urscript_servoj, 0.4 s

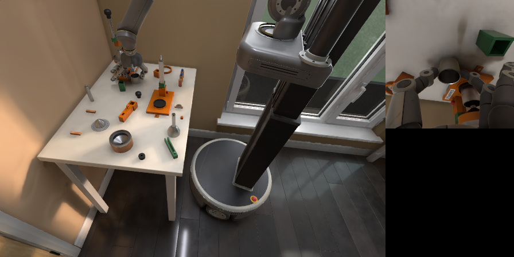R joints 1 73 5 73 -44 34 -10, 737 -33 804, 15 -20 -97, 86 52 3, 49, tips 0 -38 176, 30 121 160, 0 34 178, -30 124 158. Torso joints 915. Base. Camera 113 766 1426, 18 -65 -74, -93 -35 8
servoj([0.0181, 1.2779, 0.0853, 1.2723, -0.7620, 0.5937, -0.1659])
rq_move(173)
set_thumb([0.000, -0.038, 0.176])
set_index([0.030, 0.121, 0.160])
set_middle([0.000, 0.034, 0.178])
set_ring([-0.030, 0.124, 0.158])
set_torso([0.915])
set_base([0.000, 0.000, 0.0000])

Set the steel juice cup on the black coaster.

servoj([0.0212, 1.2443, 0.0879, 1.2985, -0.7600, 0.6016, -0.1734])
rq_move(202)
set_thumb([0.000, -0.018, 0.171])
set_index([0.030, 0.110, 0.169])
set_middle([0.000, 0.007, 0.169])
set_ring([-0.030, 0.110, 0.168])
set_base([0.000, 0.000, 0.0005])
